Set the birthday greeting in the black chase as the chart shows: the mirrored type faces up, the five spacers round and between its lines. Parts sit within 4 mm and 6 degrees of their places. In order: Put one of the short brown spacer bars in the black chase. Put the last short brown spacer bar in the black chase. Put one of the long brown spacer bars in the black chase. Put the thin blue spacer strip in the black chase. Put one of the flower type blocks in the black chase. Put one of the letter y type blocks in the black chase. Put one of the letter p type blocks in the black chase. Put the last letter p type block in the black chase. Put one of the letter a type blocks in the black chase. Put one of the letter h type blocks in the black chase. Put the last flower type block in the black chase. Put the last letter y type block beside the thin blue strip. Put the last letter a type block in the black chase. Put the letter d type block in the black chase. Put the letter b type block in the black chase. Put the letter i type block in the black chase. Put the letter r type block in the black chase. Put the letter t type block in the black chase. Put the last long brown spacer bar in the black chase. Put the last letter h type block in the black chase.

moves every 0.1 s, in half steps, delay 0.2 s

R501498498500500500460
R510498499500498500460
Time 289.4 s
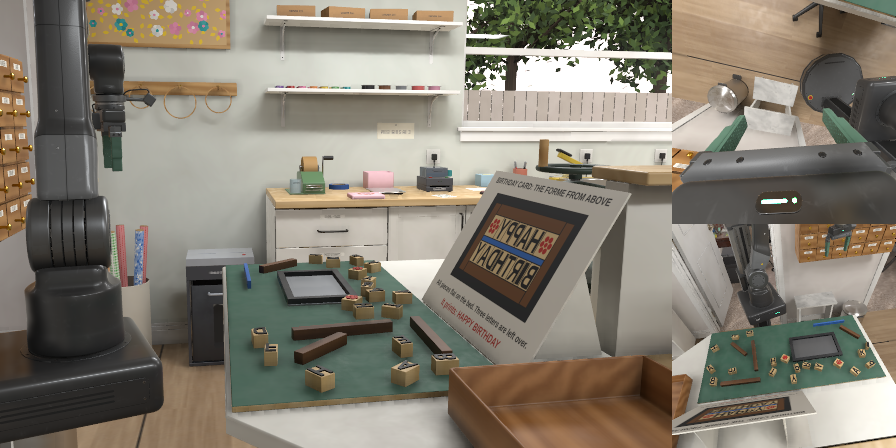C508 R375522603500600500547500412110e388434517

R524500503500498500460
R554500507500494500500
R591500512500490500460
R620498518500488500473
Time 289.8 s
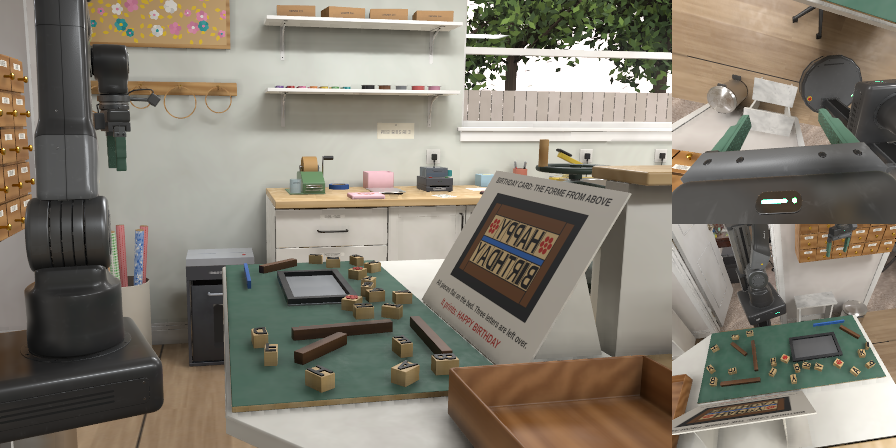C508 R381522604500600500549500413077e390434517

R638498522500484500500
R645502522500484500500
R647506523501484498500
R647524523501482498500
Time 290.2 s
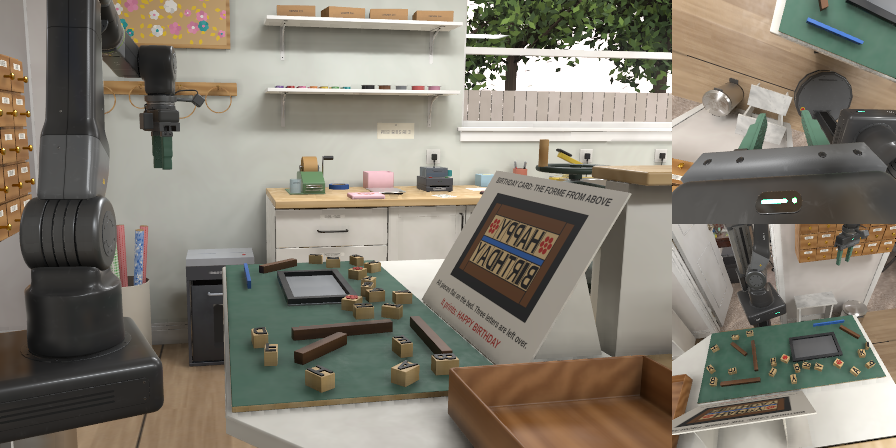C508 R406522609499600499557500418050e394435521

R648552521501482498500
R644582521501484498500
R635606520501486498500
R618614517501486498500
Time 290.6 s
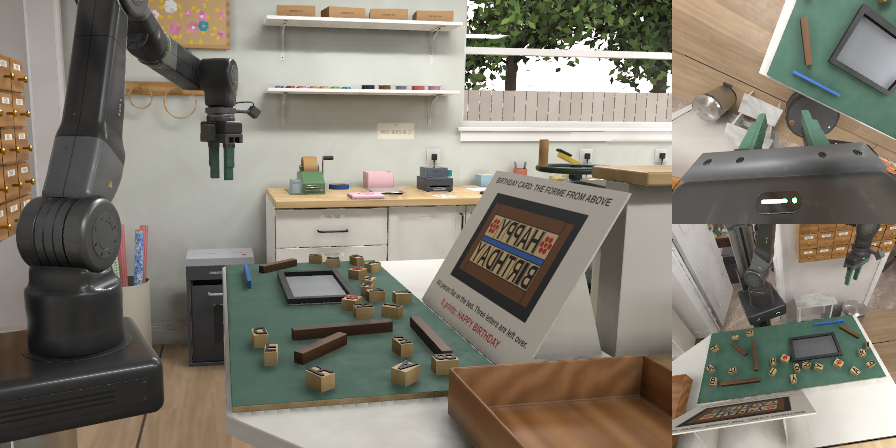C508 R438530614499600500568500426050e404439532

R595608513501488498500
R565580508
R537548504501496498500
R516522500
